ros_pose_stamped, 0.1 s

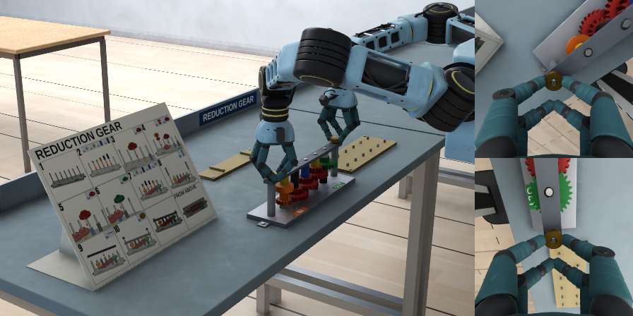R 473 -105 123, 0 0 -100, 100 -7 0, 17, tips 18 -17 130, 19 16 131, -19 5 126, -19 -5 126. L 458 242 124, 0 0 -100, -64 -77 0, 17, tips 19 16 130, 19 -17 131, -19 -5 126, -19 5 126. Base. Camera -384 1598 733, 54 -77 -34, -82 -57 0
right_pose: {position: {x: 0.4729, y: -0.1048, z: 0.1235}, orientation: {x: -0.733, y: -0.680, z: 0.002, w: 0.000}}
right_gripper: {position: 0.0169}
right_thumb: {thumb_x: 0.0183, thumb_y: -0.0167, thumb_z: 0.1300}
right_index: {index_x: 0.0186, index_y: 0.0163, index_z: 0.1306}
right_middle: {middle_x: -0.0186, middle_y: 0.0046, middle_z: 0.1263}
right_ring: {ring_x: -0.0186, ring_y: -0.0050, ring_z: 0.1264}
left_pose: {position: {x: 0.4582, y: 0.2418, z: 0.1238}, orientation: {x: -0.940, y: 0.341, z: 0.000, w: 0.001}}
left_gripper: {position: 0.0174}
left_thumb: {thumb_x: 0.0191, thumb_y: 0.0165, thumb_z: 0.1302}
left_index: {index_x: 0.0186, index_y: -0.0171, index_z: 0.1309}
left_middle: {middle_x: -0.0186, middle_y: -0.0048, middle_z: 0.1264}
left_ring: {ring_x: -0.0186, ring_y: 0.0050, ring_z: 0.1265}
base: {forward: 0.0000, left: 0.0000, turn_left: 0.000}

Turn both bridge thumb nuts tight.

right_pose: {position: {x: 0.4697, y: -0.1049, z: 0.1249}, orientation: {x: -0.795, y: -0.607, z: 0.002, w: 0.001}}
right_gripper: {position: 0.0023}
right_thumb: {thumb_x: 0.0188, thumb_y: 0.0131, thumb_z: 0.1141}
right_index: {index_x: 0.0186, index_y: -0.0264, index_z: 0.1006}
right_middle: {middle_x: -0.0186, middle_y: -0.0229, middle_z: 0.1051}
right_ring: {ring_x: -0.0186, ring_y: 0.0236, ring_z: 0.1053}
left_pose: {position: {x: 0.4600, y: 0.2450, z: 0.1251}, orientation: {x: -0.903, y: 0.430, z: 0.000, w: 0.001}}
left_gripper: {position: 0.0027}
left_thumb: {thumb_x: 0.0185, thumb_y: -0.0114, thumb_z: 0.1148}
left_index: {index_x: 0.0196, index_y: 0.0234, index_z: 0.1039}
left_middle: {middle_x: -0.0186, middle_y: 0.0220, middle_z: 0.1076}
left_ring: {ring_x: -0.0186, ring_y: -0.0214, ring_z: 0.1069}
